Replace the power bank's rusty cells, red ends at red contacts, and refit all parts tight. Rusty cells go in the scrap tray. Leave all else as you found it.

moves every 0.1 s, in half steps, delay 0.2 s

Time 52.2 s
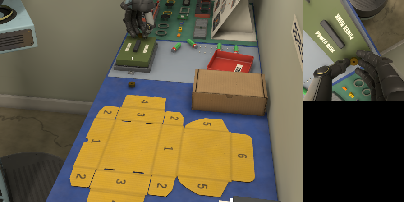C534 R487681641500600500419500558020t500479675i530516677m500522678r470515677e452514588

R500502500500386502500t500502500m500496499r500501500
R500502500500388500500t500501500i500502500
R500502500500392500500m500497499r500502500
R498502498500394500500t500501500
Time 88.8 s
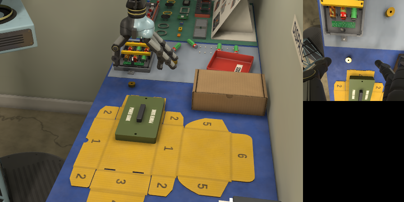C534 R485677577500600499599500485131t500422676i530625657m500576679r470625657e438502579

R492500632
R492500630
R491500616
R492500592
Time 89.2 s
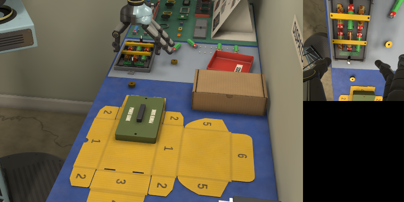C534 R483677603500600499599500485131t500422676i530625657m500576679r470625657e434503596

R496498558
hold
R500500504
hold
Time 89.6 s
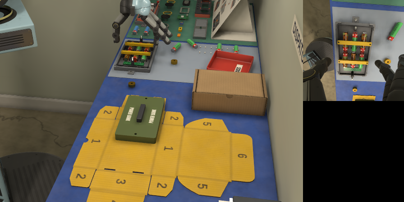C534 R483677617500600499599500485131t500422676i530625657m500576679r470625657e432504604

hold
hold
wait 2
R497512488
R497524474
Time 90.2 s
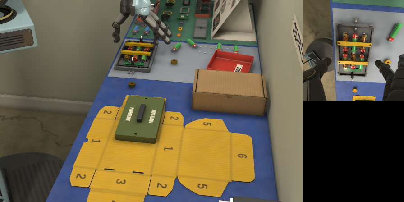C534 R482677617500600500599500485131t500422676i530625657m500576679r470625657e432504603

R495534468
R497536472
R497534482
R500528492
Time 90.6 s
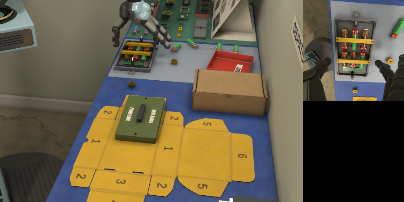C534 R482682612500600500599500485131t500422676i530625657m500576679r470625657e437507602

R500516498
hold
hold
hold
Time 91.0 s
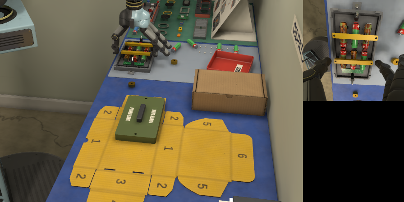C534 R482687610500600500599500485131t500422676i530625657m500576679r470625657e441509602

Rt500504500m500498499
Rt500507500m500494499
Rt500510500m500491499
Rt500510500m500490500
Rt500508500m500494500
Rt500499501m500497501
